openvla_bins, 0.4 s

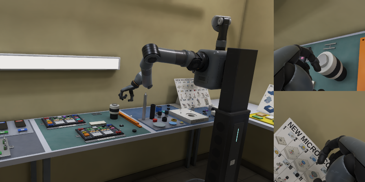R 571 -160 2201, -7 98 21, -71 -20 67, 16, tips 17 24 108, 26 69 109, 6 44 75, -13 40 67. L -85 75 1709, -13 98 15, 96 16 -22, 21, tips 17 -20 108, 26 -72 109, 6 -43 75, -13 -40 67. Base. Camera 588, 8 -97 -21

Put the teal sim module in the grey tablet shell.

128 128 128 128 128 128 42 128 128 128 128 128 128 128 128 128 128 128 128 163 121 178 120 183 143 56 128 128 128 128 128 128 128 128 128 128 128 128 128 128 128
